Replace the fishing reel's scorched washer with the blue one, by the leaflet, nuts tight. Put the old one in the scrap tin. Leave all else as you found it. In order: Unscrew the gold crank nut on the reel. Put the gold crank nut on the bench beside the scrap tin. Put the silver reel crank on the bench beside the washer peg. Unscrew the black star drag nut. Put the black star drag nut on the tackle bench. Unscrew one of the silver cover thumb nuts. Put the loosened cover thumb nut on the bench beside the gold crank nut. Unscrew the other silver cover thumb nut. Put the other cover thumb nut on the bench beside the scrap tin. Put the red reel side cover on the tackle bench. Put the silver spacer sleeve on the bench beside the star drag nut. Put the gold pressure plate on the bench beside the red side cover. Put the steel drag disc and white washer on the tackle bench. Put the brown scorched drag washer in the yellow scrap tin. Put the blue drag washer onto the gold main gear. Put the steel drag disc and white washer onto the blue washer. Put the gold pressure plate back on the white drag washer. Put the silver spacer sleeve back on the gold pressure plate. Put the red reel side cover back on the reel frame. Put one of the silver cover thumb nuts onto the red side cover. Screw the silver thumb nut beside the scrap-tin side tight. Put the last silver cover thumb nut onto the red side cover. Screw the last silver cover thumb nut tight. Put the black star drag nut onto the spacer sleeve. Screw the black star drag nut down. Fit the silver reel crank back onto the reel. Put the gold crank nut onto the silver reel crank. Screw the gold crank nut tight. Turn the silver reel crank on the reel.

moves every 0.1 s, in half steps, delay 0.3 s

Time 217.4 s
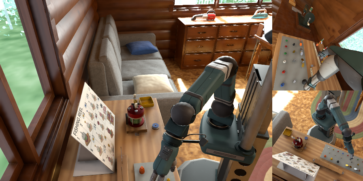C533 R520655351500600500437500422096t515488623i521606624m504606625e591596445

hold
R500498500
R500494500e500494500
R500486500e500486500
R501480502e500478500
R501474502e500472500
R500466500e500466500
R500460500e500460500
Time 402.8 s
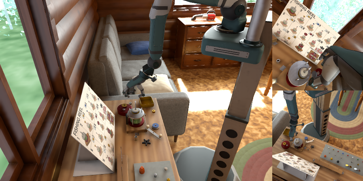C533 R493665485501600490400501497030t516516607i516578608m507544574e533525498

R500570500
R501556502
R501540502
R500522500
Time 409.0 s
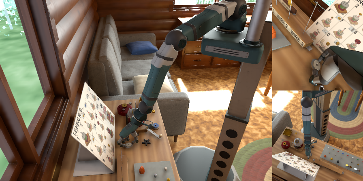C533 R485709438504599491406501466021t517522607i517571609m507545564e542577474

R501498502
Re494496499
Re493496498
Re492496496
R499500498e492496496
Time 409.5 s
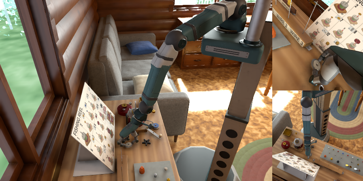C533 R485708439504599491406501467021t517522607i517571609m507545564e542576474

hold
hold
hold
hold
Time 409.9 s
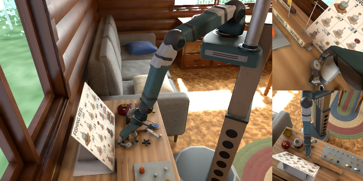C533 R485709439504599491406500467021t517522607i517571609m507545564e541576473

hold
R501504502t502522492i505478487m500500499
R501508502
R501510502
R500510500502500499500t505519494i493480488
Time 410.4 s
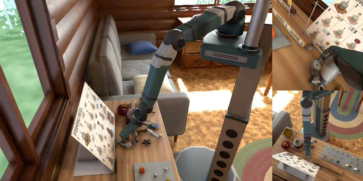C533 R485709439504599491406501467021t517522607i517571609m507545564e541576473

R500506500t507514496i490484490m500501499
Rt508510498i492486492
R501504502500500500500t506513496
Rt503511496i500487494m500500501
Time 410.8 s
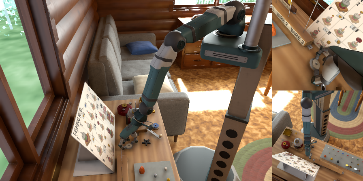C533 R485710439504600491406501466019t512523606i528570609m507545563e541578473

Rt501508497i501491496
Rt499503499i501497499m500499500
Rt499499500i501501500m500500499
Rt499497500i501504500
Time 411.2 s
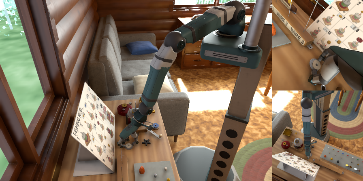C533 R485711439504600491406501466022t519521608i517570608m507546562e541578473

Rt497495500i500506500
Rt497493501i499508500m500499505
Rt496494501i498505500
Rm500500506
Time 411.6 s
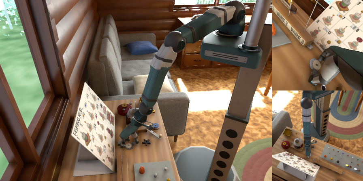C533 R485711439504600491406501466023t518520608i518571608m507545562e541578473

Rm500500506
Rt500498500m499500506
Rt500499500m499499505
Rt501499500m500499503
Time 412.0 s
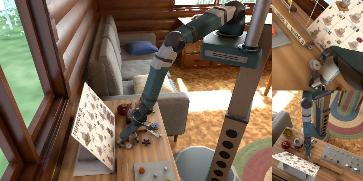C533 R485711439504600491406501466033t515514608i516578608m507544567e541578473

hold
Rt501500500
R498500501
R496496501
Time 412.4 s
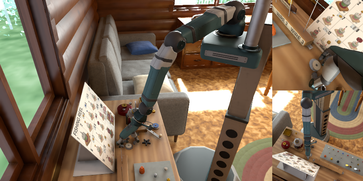C533 R485711439504600491406501466032t515514608i516579608m506543574e541578473

Rt501501500
Rt501502499
hold
hold
Rt501511499i501488500
